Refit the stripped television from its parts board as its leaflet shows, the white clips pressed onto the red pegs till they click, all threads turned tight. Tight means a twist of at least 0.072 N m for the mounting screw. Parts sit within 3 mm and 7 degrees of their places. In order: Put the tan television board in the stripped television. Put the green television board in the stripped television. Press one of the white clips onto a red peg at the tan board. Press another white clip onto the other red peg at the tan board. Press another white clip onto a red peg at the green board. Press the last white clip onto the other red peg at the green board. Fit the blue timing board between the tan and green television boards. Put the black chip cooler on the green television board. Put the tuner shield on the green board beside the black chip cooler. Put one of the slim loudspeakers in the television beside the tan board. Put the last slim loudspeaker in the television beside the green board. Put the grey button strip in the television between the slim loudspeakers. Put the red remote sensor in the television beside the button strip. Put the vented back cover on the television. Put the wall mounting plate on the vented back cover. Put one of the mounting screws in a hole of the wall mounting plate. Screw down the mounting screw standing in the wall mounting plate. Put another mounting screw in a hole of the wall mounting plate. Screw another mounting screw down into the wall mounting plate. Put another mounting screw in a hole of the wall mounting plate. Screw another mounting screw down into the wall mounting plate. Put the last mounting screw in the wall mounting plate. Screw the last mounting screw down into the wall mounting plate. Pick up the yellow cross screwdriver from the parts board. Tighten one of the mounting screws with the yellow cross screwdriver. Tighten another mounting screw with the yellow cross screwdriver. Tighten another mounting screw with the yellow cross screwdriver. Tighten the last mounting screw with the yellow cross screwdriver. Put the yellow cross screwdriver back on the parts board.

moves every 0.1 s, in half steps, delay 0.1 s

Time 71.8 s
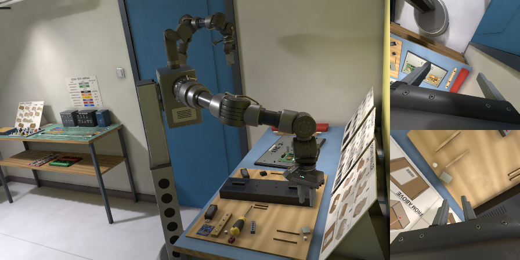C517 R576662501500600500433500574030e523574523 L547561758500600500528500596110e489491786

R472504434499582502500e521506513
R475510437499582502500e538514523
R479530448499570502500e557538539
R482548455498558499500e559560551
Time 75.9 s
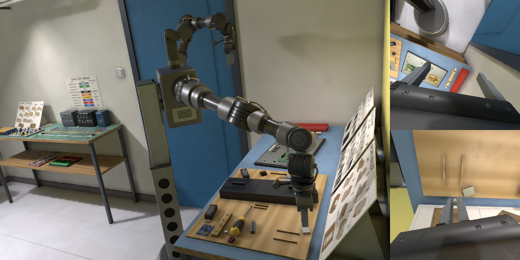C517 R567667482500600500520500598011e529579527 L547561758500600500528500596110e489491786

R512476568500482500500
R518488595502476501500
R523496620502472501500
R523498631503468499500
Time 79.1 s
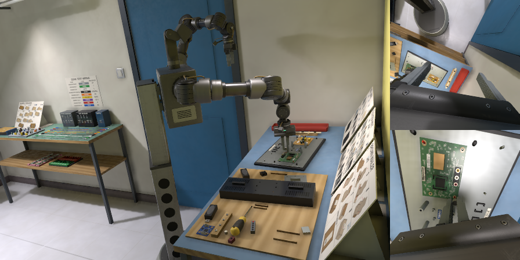C517 R599674658500600500402500522011e575577610 L547561758500600500528500596110e489491786

hold
hold
hold
hold
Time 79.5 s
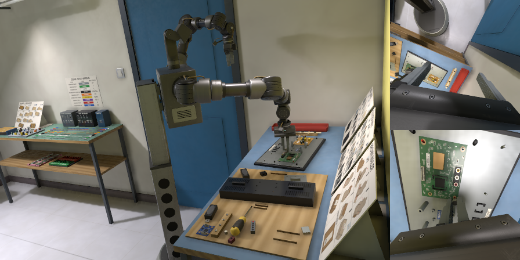C517 R599675659500600500402500522011e575577610 L547561758500600500528500596110e489491786

hold
R499502497
R498504495
hold
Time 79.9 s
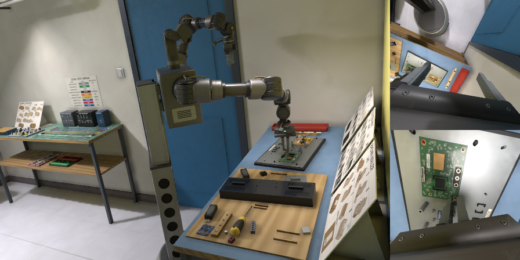C517 R599675658500600500402500522011e575577610 L547561758500600500528500596110e489491786

hold
R500500500
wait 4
R500502500
R500506500
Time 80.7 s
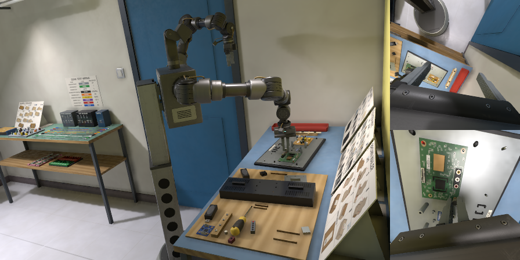C517 R599675658500600500402500522011e575577610 L547561758500600500528500596110e489491786

R500510500
R500510500
R500510500
R500508500
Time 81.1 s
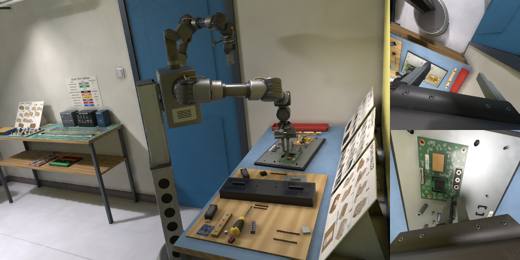C517 R599677658500600500402500522011e575578610 L547561758500600500528500596110e489491786

R500508500
R500512500
R500516500
R500518500
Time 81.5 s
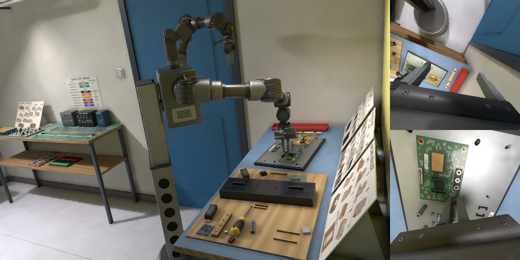C517 R599678658500600500402500522011e575579611 L547561758500600500528500596110e489491786

R500520500
hold
R500518500
hold
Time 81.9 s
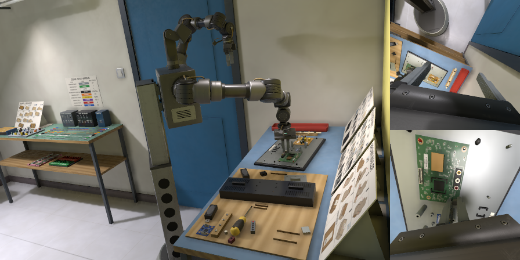C517 R599678658500600500402500522011e575580611 L546561758500600500528500596110e489491786

hold
R500508500
R500500500500498500510
R500498500500498500509
R500498500500500500500
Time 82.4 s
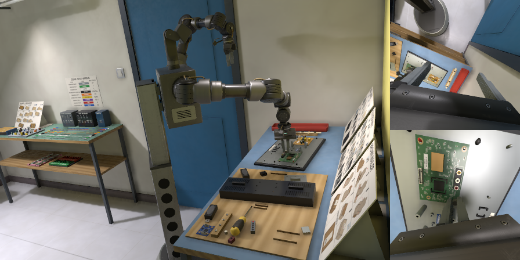C517 R599678658500600500402500521013e575579611 L547561758500600500528500596110e489491786

hold
hold
hold
hold
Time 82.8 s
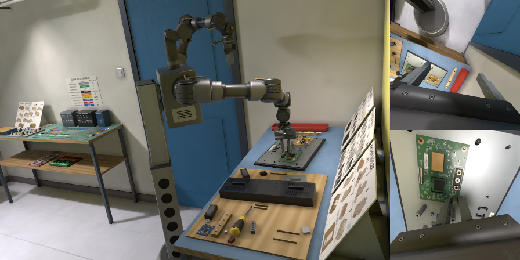C517 R599678658500600500402500521020e575579611 L547561758500600500528500596110e489491786

hold
hold
hold
R501500498
hold
